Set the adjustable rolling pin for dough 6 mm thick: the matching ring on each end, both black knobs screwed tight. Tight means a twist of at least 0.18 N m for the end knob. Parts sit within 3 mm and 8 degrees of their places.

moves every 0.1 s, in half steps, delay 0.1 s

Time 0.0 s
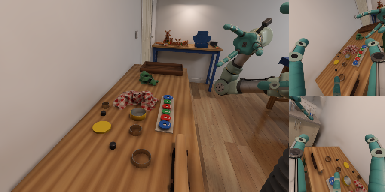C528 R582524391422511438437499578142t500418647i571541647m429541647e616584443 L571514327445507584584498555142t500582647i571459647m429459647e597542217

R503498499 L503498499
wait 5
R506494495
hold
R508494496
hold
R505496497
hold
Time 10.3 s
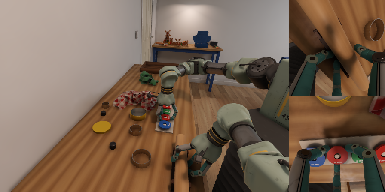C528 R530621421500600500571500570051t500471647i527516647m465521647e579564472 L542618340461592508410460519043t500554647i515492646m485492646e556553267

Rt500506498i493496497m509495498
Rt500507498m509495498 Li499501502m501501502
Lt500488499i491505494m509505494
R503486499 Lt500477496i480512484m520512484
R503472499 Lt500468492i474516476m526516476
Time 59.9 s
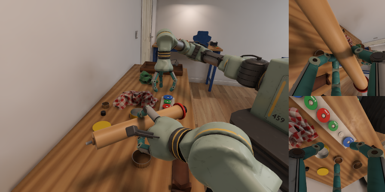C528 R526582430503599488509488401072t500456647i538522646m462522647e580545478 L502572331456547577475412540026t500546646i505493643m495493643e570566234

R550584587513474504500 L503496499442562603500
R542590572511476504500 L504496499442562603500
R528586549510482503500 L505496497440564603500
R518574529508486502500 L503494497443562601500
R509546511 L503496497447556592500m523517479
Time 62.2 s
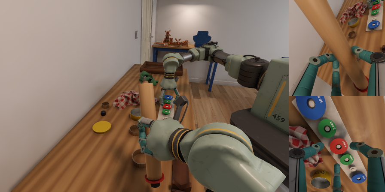C528 R537614451500600500533500405072t500456647i538522646m462522647e599545483 L502572331456547577589510545026t500547646i505494643m495493643e571556231

R503540499t500504500i496498500m503498500
R503524499t500505500m504497500
Rt500505500i496498500m504497500
Rt500505500i496498500m504497500
Rt500505500i496498500m504498500
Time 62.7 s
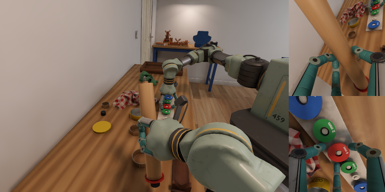C528 R537622451500600500533500405063t500461647i535520647m465520647e598547483 L502572331456547577589510545026t500547646i505494643m495493643e571556231

R503496499t500505500i496498500m504498500
Rt500505500i496498500m504498500
Rt500505500i501500500m504498500
Rt500505500i501500500m504498500
Rt500501500m504498500
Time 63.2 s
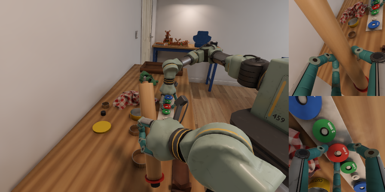C528 R537621451500600500533500405053t500468647i533519647m471517647e598547483 L502572331456547577589510545026t500547646i505494643m495493643e571556231

Rt500501499i497499499m502499499
Rt500505498i492496498m505496498
Rt500507498i491495498m506496498
Ri492496498
Rt500505499m507496498
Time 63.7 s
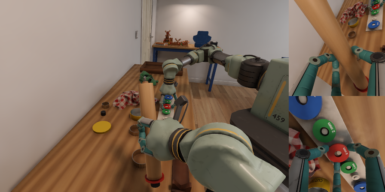C528 R537621451500600500533500405050t500470646i532518646m472516646e598547483 L502572331456547577589510545026t500547646i505494643m495493643e571556231

R503488499
R503472499
R500446494498496499500
R498420487496490501500
R490402465494480500500
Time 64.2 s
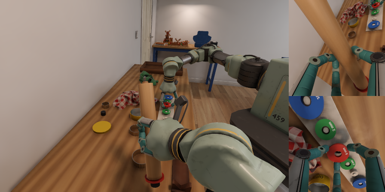C528 R537618451500600500533500406050t500470646i531518646m472516646e599546483 L502572331456547577589510545026t500547646i505494643m495493643e571556231

R481396440492472499500
R473398414490466499500
R469404400488460498500
R467406393486458498500
R467408393485454500500
